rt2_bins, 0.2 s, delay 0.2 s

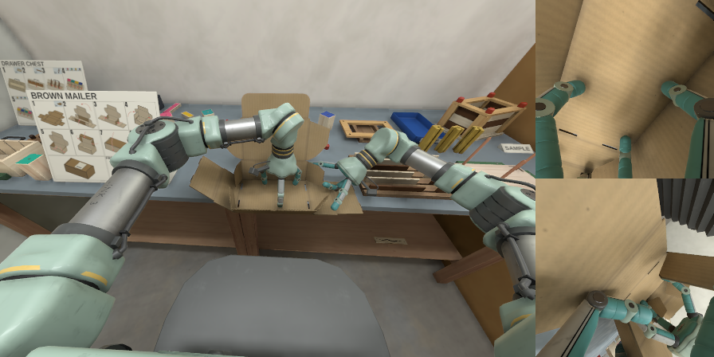R 507 -159 9, -24 70 -68, -22 64 74, 142, tips 0 25 113, 96 56 128, -98 49 129. L 510 -17 17, 1 -1 -100, 50 87 0, 107, tips 0 61 147, 55 -32 146, -53 -29 146. Base. Head 3 45. Camera 106 3 465, 71 4 -71, 5 -100 0

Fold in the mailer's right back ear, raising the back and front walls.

0 125 135 126 121 115 104 0 128 128 128 128 128 128 126 135 124 128 128 128 128 128 128 96 128 128 128 128 128 128 128 128 128 128 128 128 128 128
